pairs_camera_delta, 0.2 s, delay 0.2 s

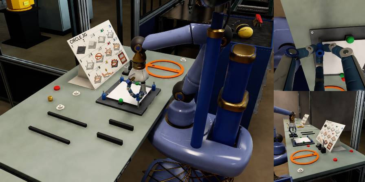R 8 20 1204, -1 85 53, -51 -46 73, 15, tips 0 -14 146, 14 8 146, -13 8 146. Base. Camera 747, 0 -85 -53

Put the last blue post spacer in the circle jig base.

position x=+0 y=+15 z=+9 grip=-14 thumb thumb_x=+0 thumb_y=+8 thumb_z=-4 index index_x=-10 index_y=-5 index_z=-5 middle middle_x=+10 middle_y=-7 middle_z=-6 | base forward=+0 left=+0 turn_left=+0.0
